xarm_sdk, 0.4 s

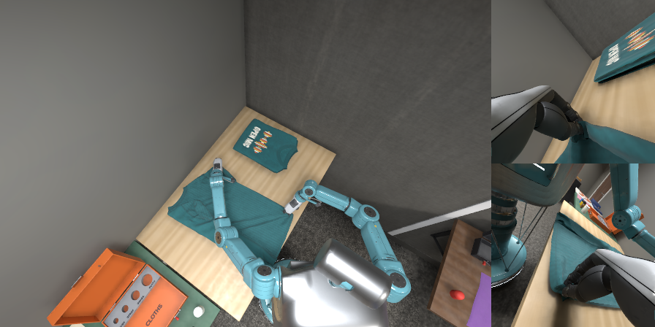R 438 80 36, 0 0 -100, -57 82 0, 0, tips 16 38 125, 22 52 126, 4 49 126. L 704 489 46, 30 5 -95, -94 -17 -31, 0, tips 14 -37 125, 21 -48 125, 4 -48 125. Base. Camera 105 294 1385, 42 3 -91, 3 -100 -2
right.set_servo_cartesian([437.6, 80.0, 35.8, -179.9, -0.2, -145.0])
right.set_gripper_position(0)
right.move_thumb(15.9, 38.4, 125.3)
right.move_index(21.6, 51.8, 125.9)
right.move_middle(3.9, 49.1, 125.7)
left.set_servo_cartesian([704.4, 488.6, 46.4, -162.1, -0.3, -80.0])
left.set_gripper_position(0)
left.move_thumb(14.1, -37.1, 125.1)
left.move_index(21.4, -48.5, 125.0)
left.move_middle(4.3, -47.9, 125.3)
base.move(0.0, 0.0, 0.0)

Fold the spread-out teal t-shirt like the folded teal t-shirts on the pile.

right.set_servo_cartesian([431.4, 84.4, 47.2, -179.9, -0.2, -143.8])
right.move_thumb(21.3, 82.6, 99.5)
right.move_index(17.8, 23.5, 110.0)
right.move_middle(5.4, 34.1, 116.4)
left.set_servo_cartesian([687.1, 496.3, 71.1, -162.0, -0.3, -80.0])
left.move_thumb(21.2, -81.9, 99.1)
left.move_index(17.5, -21.3, 108.7)
left.move_middle(5.3, -32.8, 116.2)
base.move(-0.1, 0.0, 0.0)
